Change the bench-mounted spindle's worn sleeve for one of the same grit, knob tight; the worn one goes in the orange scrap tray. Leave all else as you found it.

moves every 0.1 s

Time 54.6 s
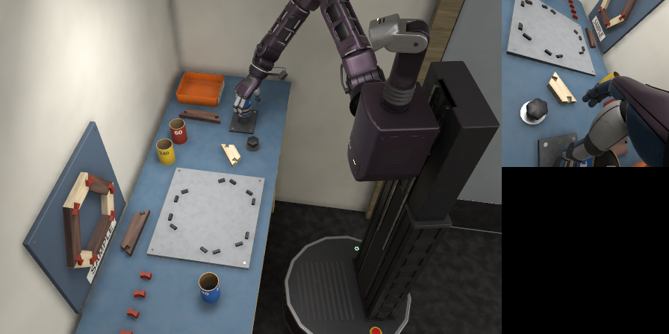C550 R494755531499600500424499435067t512499604i519579605m505580606r492534555l482533550e550659550

R490485537500506499500
R493494529501506500500
R495503520501506500500
R497515511501505500500
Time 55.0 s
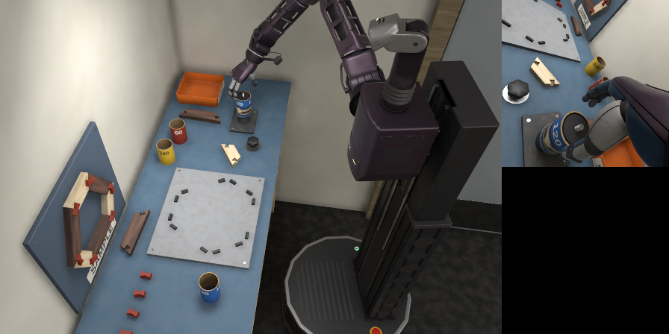C550 R491752544500600500419500441067t512499604i519579605m505580606r492534555l482533550e549658550

R499522504500504500500
R500522500500503500500
R500517499501502500500
R501509498
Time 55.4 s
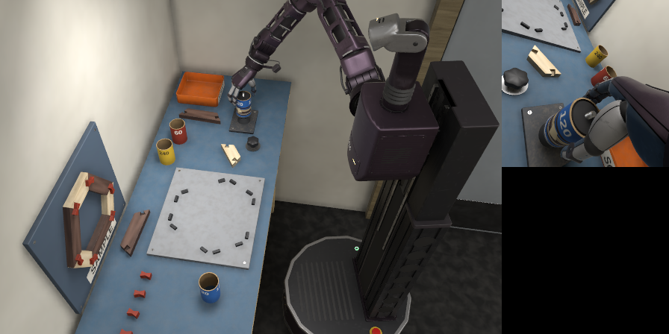C550 R490760546500600500416500445067t512499604i519579605m505580606r492534555l482533550e548665553

R501503498
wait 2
Rt500505500i500496500m500496500
R500499499
Rt500505500i500496500m500495500
